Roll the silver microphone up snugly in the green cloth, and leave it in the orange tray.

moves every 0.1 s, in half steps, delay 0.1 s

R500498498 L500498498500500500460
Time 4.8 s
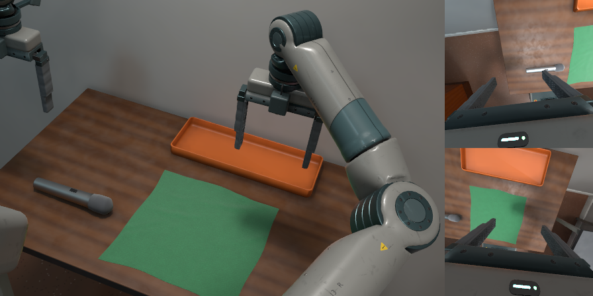C541 R538673443500600500595500468128e573641375 L403677479500600500595500468128e340646434

L509508491500486500460e502496500
L523526481500466500460e498488498
L541546468500440500474e493474493
L555564457500418500500e499474496
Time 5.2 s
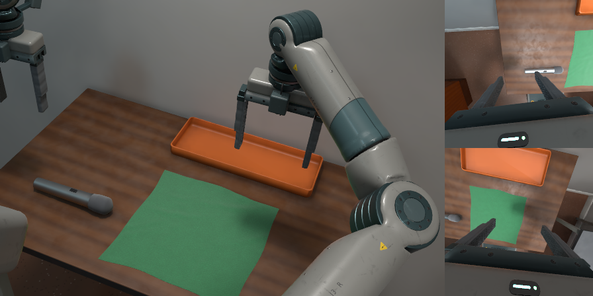C541 R538673443500600500595500468128e573641375 L405680478500600500597500477088e340645434

L564574449500404500500e506488501
L569582445500398500500e517506509
L571584446500396498500e524520514
L571584446500394498500
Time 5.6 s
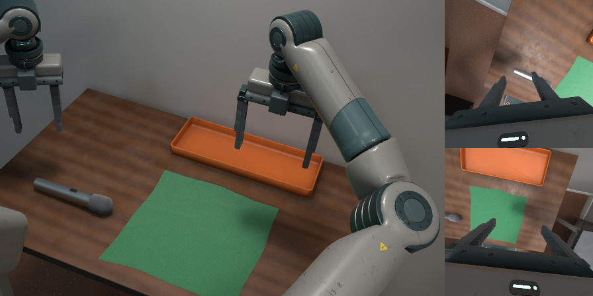C541 R538673443500600500595500468128e573641375 L415692470499600500596501527072e340642433

L571584446500394498500
L571582446500394498500
L566578449500400498500
L559570454500412498500
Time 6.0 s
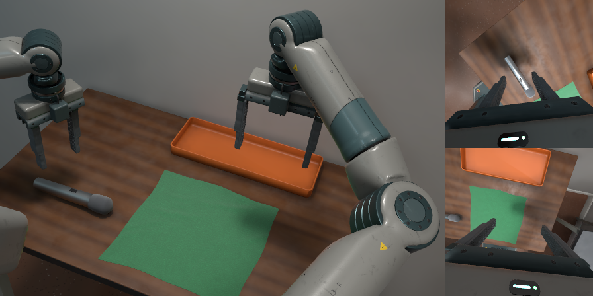C541 R538673443500600500595500468128e573641375 L424703463499600500571500570072e345646436

L542552464498434500500
L526528477500460500500
hold
L503502494500494498500
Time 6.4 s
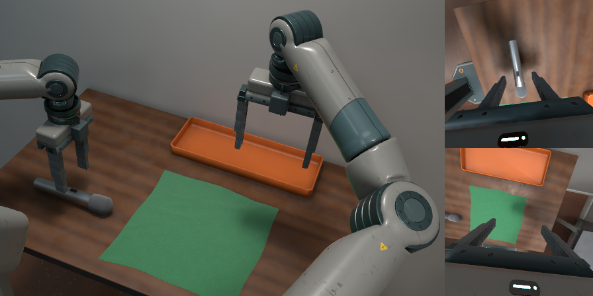C541 R538673443500600500595500468128e573641375 L432713458499600500537500593072e350651438

hold
hold
hold
hold
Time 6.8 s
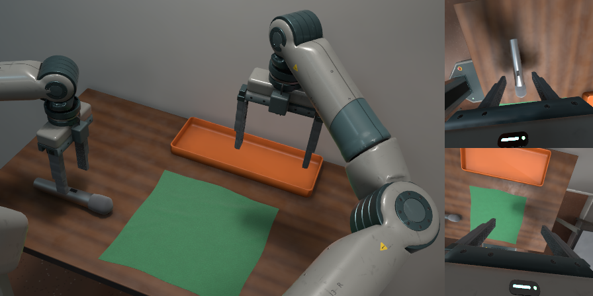C541 R538673443500600500595500468128e573641375 L433713457500600500535500594072e350651438

hold
L501496496
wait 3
L498500498
L494518499e500504500
L488538498
L486554500
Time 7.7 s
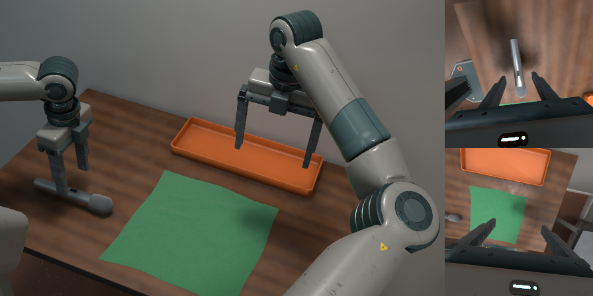C541 R538673443500600500595500468128e573641375 L433714457500600500535500594072e350651438

L484562500
L490560501
L494556497
L498538498
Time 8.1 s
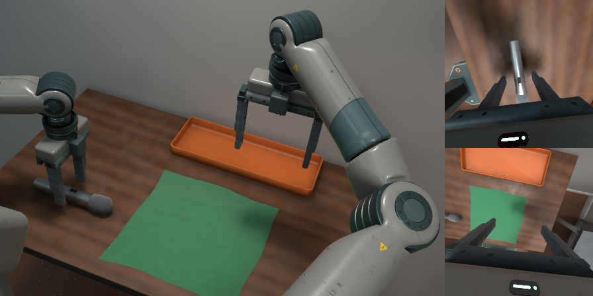C541 R538673443500600500595500468128e573641375 L430723457500600500535500594072e348655438

hold
hold
hold
hold
L500498498500502500460
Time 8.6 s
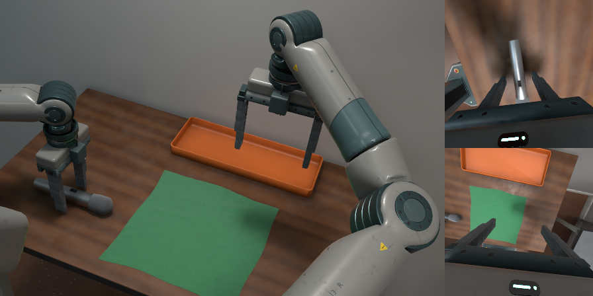C541 R538673443500600500595500468128e573641375 L430728457500600500535500594072e347658437

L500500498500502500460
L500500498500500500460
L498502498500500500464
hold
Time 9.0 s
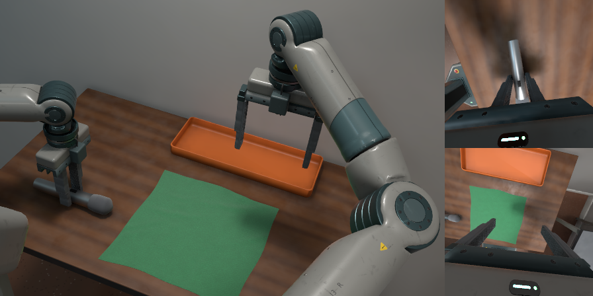C541 R538673443500600500595500468128e573641375 L430728457500600500536500593036e347658437

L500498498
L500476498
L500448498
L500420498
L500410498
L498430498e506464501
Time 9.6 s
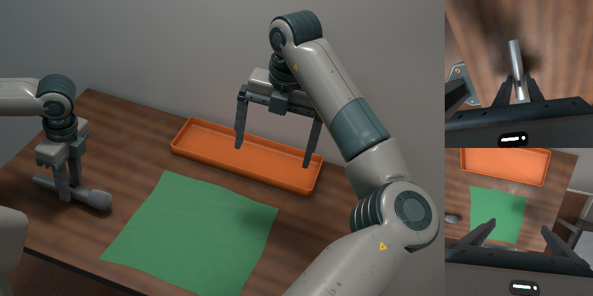C541 R538673444500600500595500468128e573641375 L430724457500600500536500593036e347655437

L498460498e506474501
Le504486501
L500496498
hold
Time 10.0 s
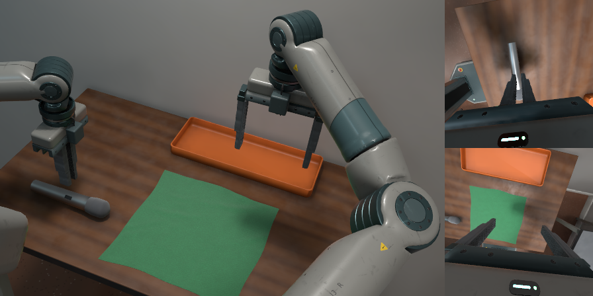C541 R538673443500600500595500468128e573641375 L430714457500600500536500593000e347650437

hold
L500498498500500500540
L500498498500500500540
L500498498500500500540
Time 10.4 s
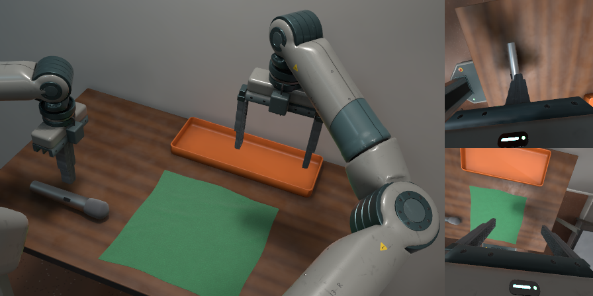C541 R538673443500600500595500468128e573641375 L430714457500600500536500593000e347650437

L500498498500500500532
hold
hold
hold
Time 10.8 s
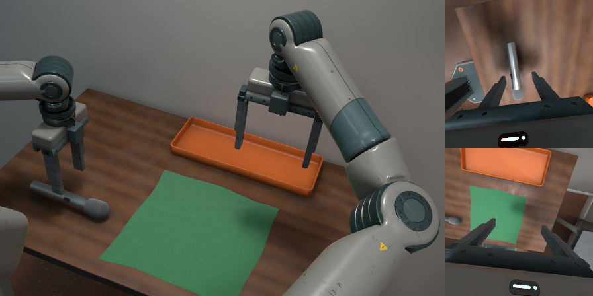C541 R538673443500600500595500468128e573641375 L430714457500600500536500593072e347650437

hold
L494514485500504500500
L489530476500508500500
L487546476
L490554482
L495558491
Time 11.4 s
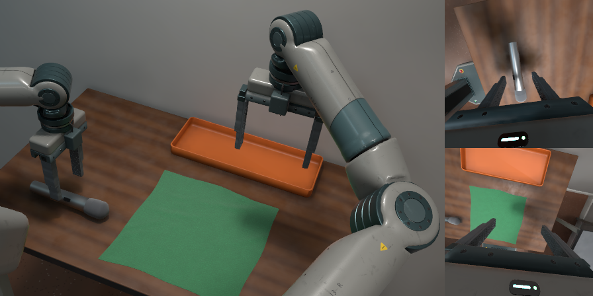C541 R538673443500600500595500468128e573641375 L429717455500600500538500593072e346652437

L499558494
L501542496
hold
hold
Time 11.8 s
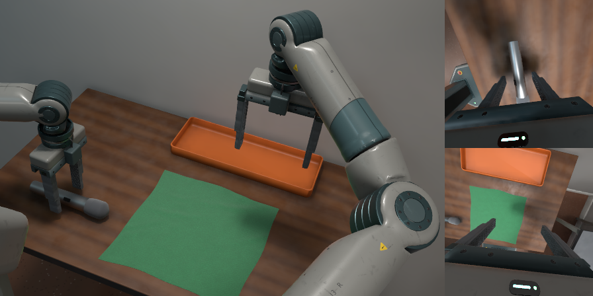C541 R538673443500600500595500468128e573641375 L429727454500600499539501592072e345657437

hold
hold
L500500500502500500460
L500500500502500500460
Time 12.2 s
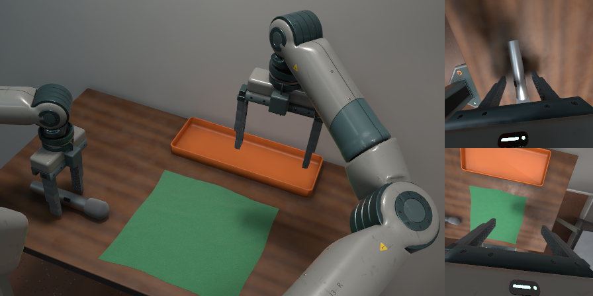C541 R538673443500600500595500468128e573641375 L429728454500600500539500592072e345658437

L500500498500500500460
L500500498500500500463
L500502498
L500498498
L500474498
L500446498
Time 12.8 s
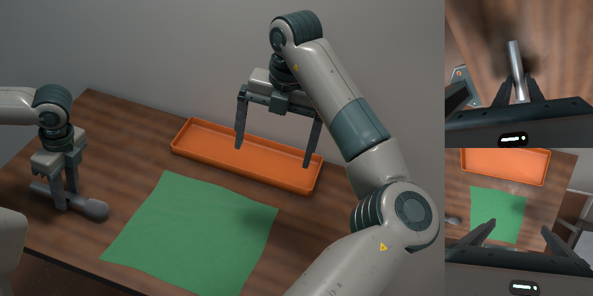C541 R538673443500600500595500468128e573641375 L429728454500600500539500592037e345658437

L500420498
L500412498
L501432496
hold
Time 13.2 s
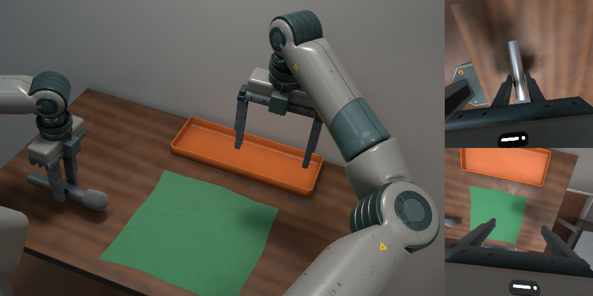C541 R538673444500600500595500468128e573641375 L429721454500600500539500592037e345654437

hold
hold
hold
hold
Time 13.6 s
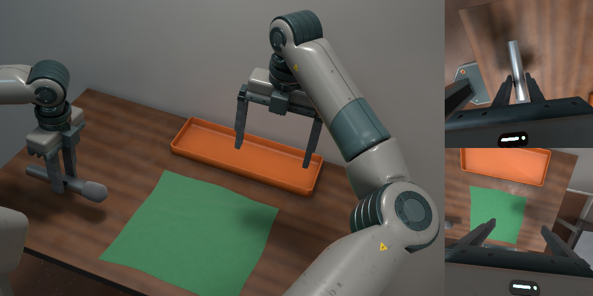C541 R538673443500600500595500468128e573641375 L429714454500600500539500592037e346651437

R510510497500520500460e508488489 L529498492500522500500
R520524499500542500460e515478480 L561498487500544500500
R530536500500562500460e520470473 L600500480500570500500
R536540501502570500460e520468471 L625500474500588500500
R538542502502574500460e518470472 L640500472500598500500
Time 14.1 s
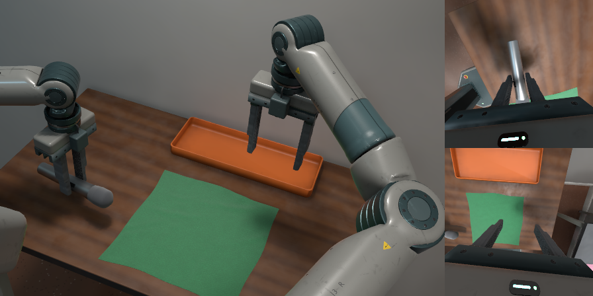C541 R540676444500600500588500452086e575639372 L436714453500600500555500584037e352651439

R538542502502576500479e516476476 L644500469500602498500
R536542501500578500500 L646500469500604498500
R536544503500578500500 L646500469500604498500e646504511
R536544503500576500500 L646502469502606498500e649502504
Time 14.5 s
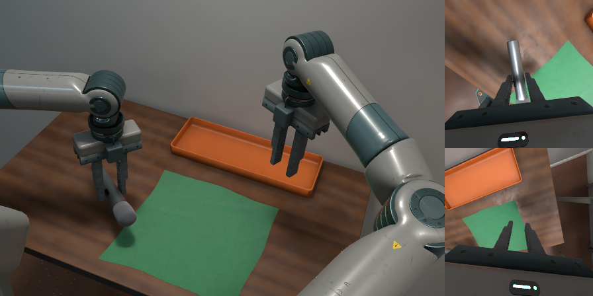C541 R545682444500600500566500425034e578634368 L455715449499600499587501549037e373652444

R536544503502576500500 L644502471502604498500e642504497
R536544503502576500500 L631506473502598498500e631508491
R536542501500576500500 L613514476500586498500e613512486
R534542503500576500500 L580538481500560498500e578526489
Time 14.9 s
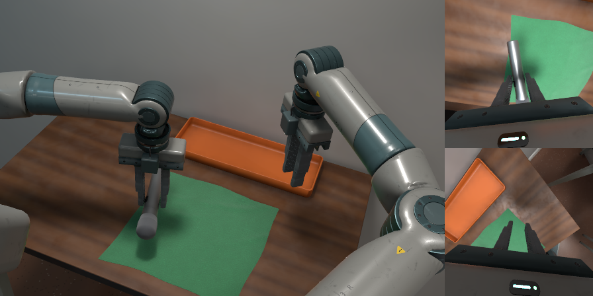C541 R552690445500600500524500403034e580637366 L481716444499600500599501488037e396652444

R534544503500576500500 L546560489500534498500e550538493
R532540505500574498500 L521566495
R528540502500568498500 L507558497
R520526501500550498500 L500536498
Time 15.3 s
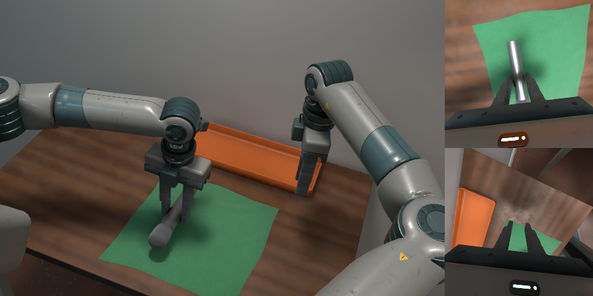C541 R558698446500600500483500402034e582640365 L491723442500600500593500462037e406656442

R512512500
hold
hold
hold
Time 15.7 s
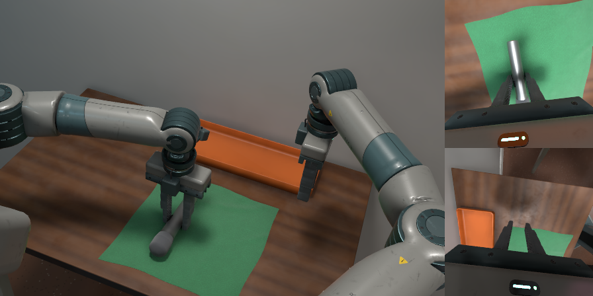C541 R561701446500600500462500408034e582642364 L492728442500600500592500462037e406659442

hold
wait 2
R494496497
hold
hold
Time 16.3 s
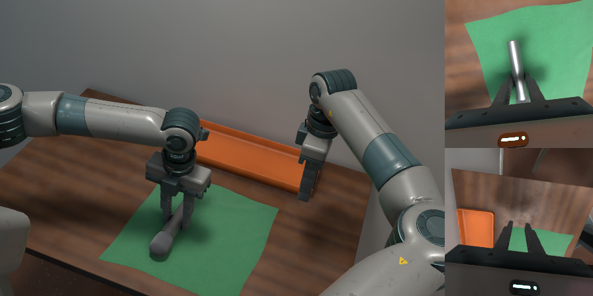C541 R561701446500600500462500408034e582642364 L492728442500600500592500462037e406659442

hold
hold
L496502497500500500517
hold
hold
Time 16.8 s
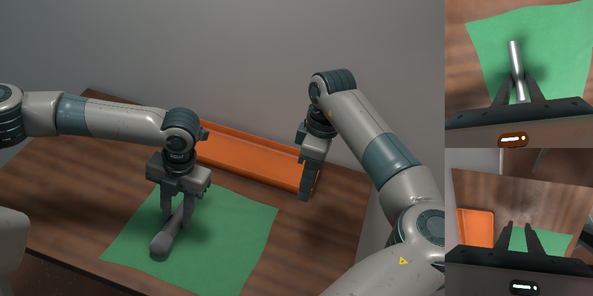C541 R561701446500600500462500408034e582642364 L492728442500600500592500462038e406659442

hold
Le506488499
Le508462499
Le510438497
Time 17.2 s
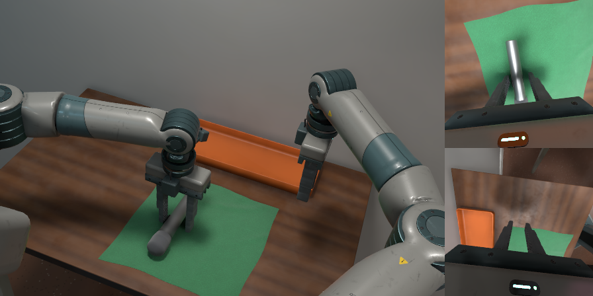C541 R561701446500600500462500408034e582642364 L491728442500600500592500462054e406659442

Le513416494
Le516396490
Le522368487
R498496498 L498492502e527358482
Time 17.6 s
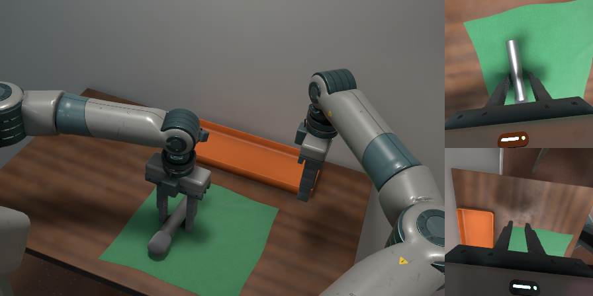C541 R561701446500600500462500408034e582642364 L492729442500600500592500462054e407656442

L496470501e514402484
L496444501500498500500e504430486
L484422496500490500500e485444492
R494498501 L472416486500476500500e473442492
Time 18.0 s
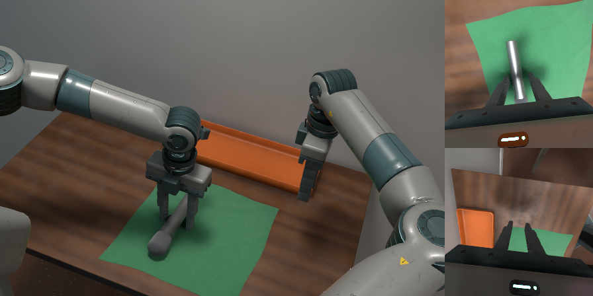C541 R561701446500600500462500408034e582642364 L492725442500600500592500462054e409636440

R473500508 L453434475500450500500
R444504520 L440460467500424500500
R410510533 L427484459498404500500
R386514546 L419496458498396500500e438464497
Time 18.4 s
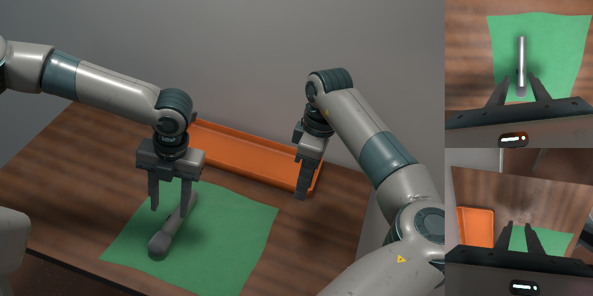C541 R558701447500600500462500408034e581642366 L486715439500600501598500483054e403627439

R371516552 L414500455498392500500e436462495
R365514553 L414500453500392500500e436460493
R363514553 L412500451500390500500e437462491
R363516553 L412500451498390500500e437464489
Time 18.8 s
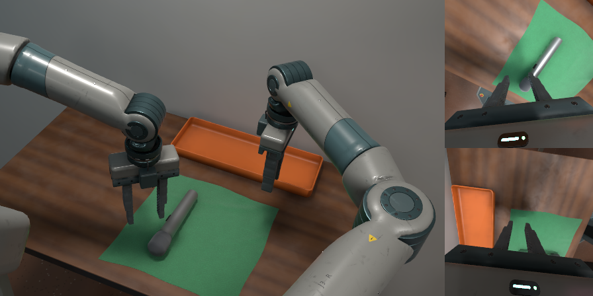C541 R542704454500600499462500408034e571643377 L475715434500600500595500532054e393621438

R363516553 L420502456498394500500
R363518553 L429504459498400500500
R363516553 L446522468498426502500e473482492
R365518553 L461540476498454502500e506470487
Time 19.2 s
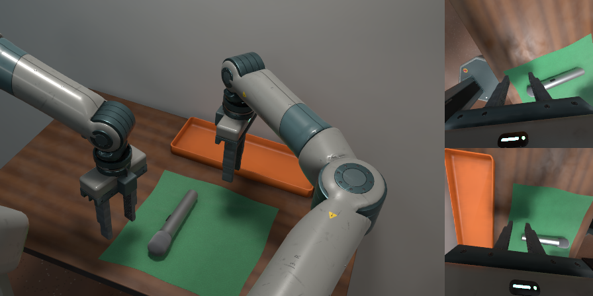C541 R518707464501600499462499408034e556644388 L461715426500600500556499583054e383615436

R365516553 L478540487e520470487
R367518553
R367522551
R373530550 L498502498
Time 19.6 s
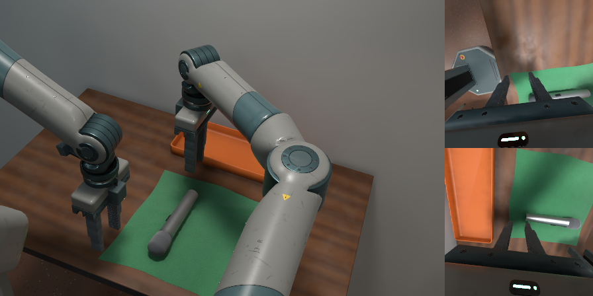C541 R497710472500600499462499408034e537645398 L456721423500600500538501592054e384610434

R404548536
R440564522
R475556508
R494536501 L503498496502500500500
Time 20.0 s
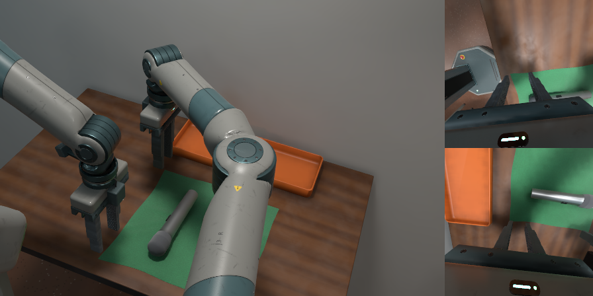C541 R480716479501600499462499408034e519650404 L456721423500600499538501592054e384609434

hold
hold
hold
R501498496 L500498498
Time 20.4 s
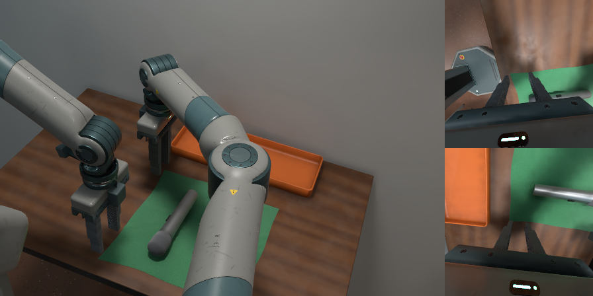C541 R479721480501600500462500408034e518652404 L456721423500600500538500592054e385609433

R501500496 L500500498500500500480
R503516496 L500516500e514500500
R503534496 L500536500e531494496
R503544496 L502544500e541490494
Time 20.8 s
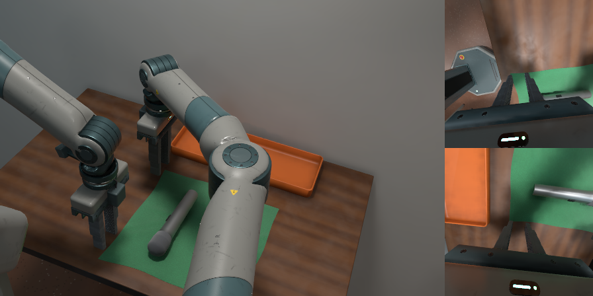C541 R479722480501600500462500408034e518653404 L456722423500600500538500593034e385609433

R502542498 L502540500e541490494
R502532498 L500532500e535490493
R503524496 L498524498e529494494
R501516496 L498516498e521498497
